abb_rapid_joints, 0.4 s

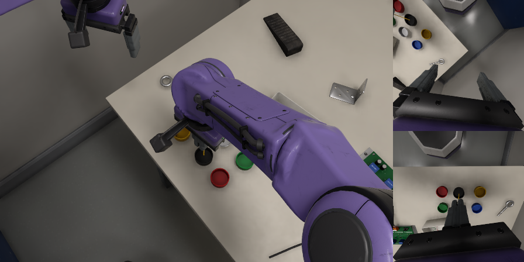R joints 135 11 35 101 -25 -61 90, 486 -91 112, 0 0 -100, 42 91 0, 2. L joints 137 -4 16 71 14 -79 41, 592 124 208, 0 0 -100, 0 100 0, 94. Torso joints 661. Camera 220 -163 841, 36 11 -93, 28 -96 -1
T_ROB_R: MoveAbsJ [134.8,11.2,35.1,100.8,-25.3,-60.6,90.2], vmax, fine, tool0;
T_ROB_R: g_MoveTo 2.2;
T_ROB_L: MoveAbsJ [137.3,-3.9,16.2,70.8,13.7,-79.4,40.6], vmax, fine, tool0;
T_ROB_L: g_MoveTo 94.0;
Set_torso [660.9];

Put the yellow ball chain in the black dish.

T_ROB_R: MoveAbsJ [129.5,8.8,33.0,101.1,-31.2,-52.6,90.5], vmax, fine, tool0;
T_ROB_R: g_MoveTo 6.1;
T_ROB_L: MoveAbsJ [137.3,-3.9,16.2,70.8,13.8,-79.5,40.6], vmax, fine, tool0;
